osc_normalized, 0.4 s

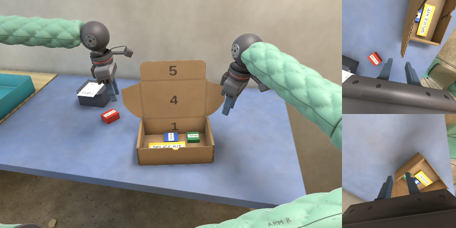R 721 -391 966, 5 17 -98, -98 22 -1, 35. L 668 -8 983, 4 -13 -99, -94 -34 1, 35. Camera -33 -470 1466, 77 28 -57, 32 -95 -3

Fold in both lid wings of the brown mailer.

[0.214, -0.070, 0.059, -0.034, 0.015, 0.438, 0.37, 0.000, 0.000, 0.000, 0.000, 0.000, 0.000, 0.37]
